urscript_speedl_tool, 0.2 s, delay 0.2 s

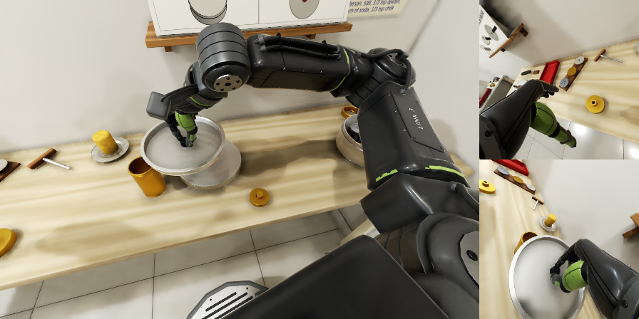R -125 295 320, -5 100 3, -82 -5 57, 7, tips 16 31 124, 16 60 126, 7 45 63, -10 42 56, -22 42 51. L -540 255 63, -2 100 2, 80 3 -60, 96, tips 15 12 123, 21 -106 124, 4 -106 125, -13 -107 122, -28 -104 102. Base. Camera 451, 0 75 66, 100 0 0

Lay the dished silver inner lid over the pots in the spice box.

speedl(in_tool([-0.197, -0.133, 0.001, 0.01, 0.03, 0.20]), a=5) # right
rq_move(255) # right
set_thumb([0.000, 0.000, 0.000]) # right
set_index([0.000, 0.000, 0.000]) # right
set_middle([0.000, 0.000, 0.000]) # right
set_ring([0.000, 0.000, 0.000]) # right
set_little([0.000, 0.000, 0.000]) # right
speedl(in_tool([0.000, 0.000, 0.000, 0.00, 0.00, 0.00]), a=5) # left
rq_move(0) # left
set_thumb([0.000, 0.000, 0.000]) # left
set_index([0.000, 0.000, 0.000]) # left
set_middle([0.000, 0.000, 0.000]) # left
set_ring([0.000, 0.000, 0.000]) # left
set_little([0.000, 0.000, 0.000]) # left
set_base([0.000, 0.000, 0.00])
